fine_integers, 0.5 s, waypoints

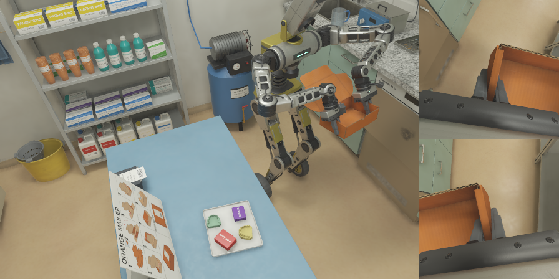R 481 -112 82, 46 0 -89, 0 -100 0, 9. L 482 108 84, 47 0 -88, 0 -100 0, 9. Base. Camera 1228 -1174 1165, -67 34 -66, 54 83 -11
48143,-11225,8249,30501,-62,7520,929,48239,10805,8388,30463,-42,7535,896,0,0,0

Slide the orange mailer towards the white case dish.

48032,-11071,8352,30488,-28,7536,745,48091,10859,8394,30459,-27,7549,630,888,15,-203
